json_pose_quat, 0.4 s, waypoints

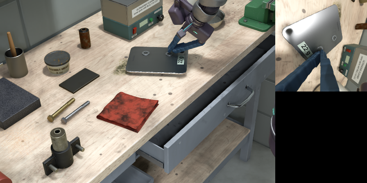R 536 -221 35, 51 -20 -84, 84 -7 53, 0. Camera 154 1153 940, 29 -74 -61, -94 -33 -5
{"arm": {"position": [0.536, -0.221, 0.035], "rotation": [0.254, 0.719, 0.633, 0.131], "gripper": 0.000}}

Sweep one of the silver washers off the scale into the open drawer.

{"arm": {"position": [0.535, -0.222, 0.029], "rotation": [0.255, 0.720, 0.633, 0.127]}}
